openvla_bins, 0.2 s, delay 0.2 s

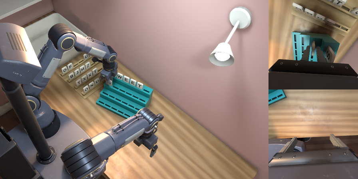R 31 243 1146, -6 60 80, 75 56 -36, 110. L -145 -50 1537, -6 59 80, 47 -69 55, 21. Base. Camera 1342, 6 -59 -80

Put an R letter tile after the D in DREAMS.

128 128 128 128 128 128 255 116 117 121 125 160 170 49 128 128 128
